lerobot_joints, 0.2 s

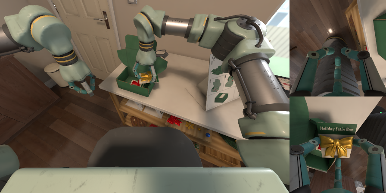R joints 104 11 -94 82 -112 110 60, 517 -6 141, -1 0 -100, -91 42 1, 79, tips 0 -56 147, 43 26 147, -31 19 145. L joints 110 55 -92 123 -112 118 10, 390 251 160, 0 0 -100, 94 -34 0, 21, tips 0 19 147, 16 -9 146, -16 -9 146. Torso joints 279. Base. Head 0 52. Camera 102 1 487, 62 0 -79, 0 -100 0
{"right_j1.pos": 104.1, "right_j2.pos": 11.4, "right_j3.pos": -94.3, "right_j4.pos": 82.3, "right_j5.pos": -111.5, "right_j6.pos": 110.3, "right_j7.pos": 59.7, "right_grip.pos": 55, "right_thumb_x.pos": 0.0, "right_thumb_y.pos": -56.2, "right_thumb_z.pos": 146.5, "right_index_x.pos": 42.5, "right_index_y.pos": 25.6, "right_index_z.pos": 146.6, "right_middle_x.pos": -30.5, "right_middle_y.pos": 19.2, "right_middle_z.pos": 145.2, "left_j1.pos": 109.8, "left_j2.pos": 54.7, "left_j3.pos": -91.7, "left_j4.pos": 123.5, "left_j5.pos": -112.3, "left_j6.pos": 117.9, "left_j7.pos": 10.0, "left_grip.pos": 15, "left_thumb_x.pos": 0.0, "left_thumb_y.pos": 18.8, "left_thumb_z.pos": 146.6, "left_index_x.pos": 16.0, "left_index_y.pos": -9.3, "left_index_z.pos": 146.5, "left_middle_x.pos": -16.3, "left_middle_y.pos": -9.0, "left_middle_z.pos": 146.3, "t1.pos": 279.0, "forward.pos": 0.0, "left.pos": 0.0, "turn_left.pos": 0.0, "pan.pos": -0.1, "tilt.pos": 51.6}

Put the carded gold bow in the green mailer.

{"right_j1.pos": 102.8, "right_j2.pos": -1.8, "right_j3.pos": -95.2, "right_j4.pos": 62.0, "right_j5.pos": -112.3, "right_j6.pos": 111.1, "right_j7.pos": 64.6, "right_grip.pos": 45, "right_thumb_x.pos": 0.0, "right_thumb_y.pos": -44.5, "right_thumb_z.pos": 145.7, "right_index_x.pos": 32.3, "right_index_y.pos": 11.9, "right_index_z.pos": 144.6, "right_middle_x.pos": -30.5, "right_middle_y.pos": 18.2, "right_middle_z.pos": 145.2, "left_j1.pos": 109.8, "left_j2.pos": 54.7, "left_j3.pos": -91.7, "left_j4.pos": 123.5, "left_j5.pos": -112.3, "left_j6.pos": 117.8, "left_j7.pos": 10.1, "left_grip.pos": 15, "left_thumb_x.pos": 0.0, "left_thumb_y.pos": 18.9, "left_thumb_z.pos": 146.6, "left_index_x.pos": 16.5, "left_index_y.pos": -9.2, "left_index_z.pos": 146.2, "left_middle_x.pos": -16.6, "left_middle_y.pos": -9.2, "left_middle_z.pos": 146.5, "t1.pos": 279.0, "forward.pos": 0.0, "left.pos": 0.1, "turn_left.pos": 0.0, "pan.pos": 0.0, "tilt.pos": 51.6}
